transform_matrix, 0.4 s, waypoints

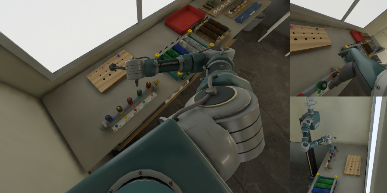R 434 -222 198, 0 -1 -100, 72 -69 0, 96, tips 15 -12 123, 24 105 124, 6 106 126, -10 40 66, -22 39 59. Base. Head -34 66. Camera 102 -39 753, 33 -23 -91, -57 -82 0
matrix: 0.690 0.724 -0.003 0.434 0.724 -0.690 -0.006 -0.222 -0.007 0.002 -1.000 0.198; gripper: 0.096; thumb: 0.015 -0.012 0.123; index: 0.024 0.105 0.124; middle: 0.006 0.106 0.126; ring: -0.010 0.040 0.066; little: -0.022 0.039 0.059
base: 0.000 0.000 0.000
head: -0.602 1.151

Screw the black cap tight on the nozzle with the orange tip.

matrix: 0.684 0.729 -0.004 0.455 0.729 -0.684 -0.007 -0.200 -0.008 0.001 -1.000 0.208; index: 0.024 0.106 0.124; middle: 0.006 0.106 0.125; little: -0.021 0.040 0.059
base: 0.000 0.000 -0.001
head: -0.599 1.149
